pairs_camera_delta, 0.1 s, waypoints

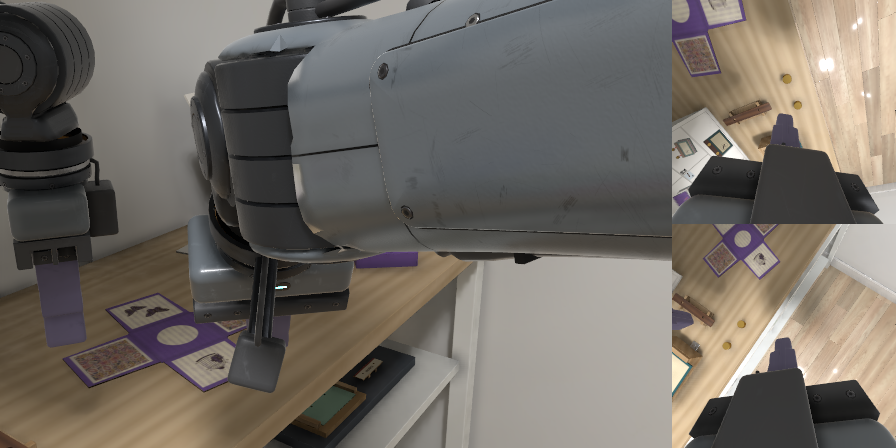R -51 88 476, -10 65 75, 98 -6 19, 0. L -215 81 514, -3 93 35, 40 34 -85, 0. Base. Camera 410, 0 -94 -33

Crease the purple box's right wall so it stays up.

R: position x=+0 y=-1 z=+1 grip=+1 | L: position x=+0 y=-2 z=+1 rotation rx=+0.0 ry=+0.5 rz=-0.1 grip=+1 | base forward=+37 left=+7 turn_left=+5.3
